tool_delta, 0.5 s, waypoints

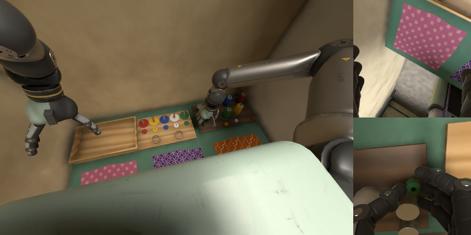R 166 624 336, -1 100 1, -98 -1 -20, 16, tips 0 -16 144, 23 12 145, 0 18 146, -23 13 145. L -336 347 130, -22 91 -36, 82 37 43, 126, tips 0 76 145, 23 -74 147, 0 -74 147, -23 -74 147. Base. Head -12 60. Camera 1495, 0 87 50, 100 0 0

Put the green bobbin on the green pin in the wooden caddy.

R477566501500500499486t500504498i500501500m500494498r500500500 L500500500 B500500500
